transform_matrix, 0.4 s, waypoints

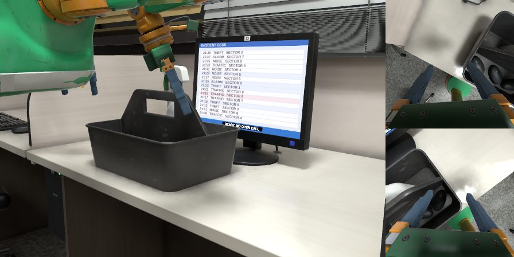R 359 -80 190, 29 -24 -93, -67 -75 -1, 80. L 320 312 203, 22 14 -97, 55 -83 0, 80. Camera -232 -710 299, 69 70 -18, 72 -70 -1
right matrix: 0.688 -0.665 0.289 0.359 -0.620 -0.747 -0.242 -0.080 0.377 -0.012 -0.926 0.190; gripper: 0.080
left matrix: 0.803 0.555 0.217 0.320 0.537 -0.832 0.141 0.312 0.259 0.003 -0.966 0.203; gripper: 0.080

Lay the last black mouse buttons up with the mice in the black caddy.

right matrix: 0.744 -0.552 0.377 0.355 -0.492 -0.834 -0.251 -0.137 0.453 0.001 -0.891 0.205
left matrix: 0.803 0.555 0.218 0.320 0.536 -0.832 0.143 0.312 0.261 0.002 -0.965 0.204
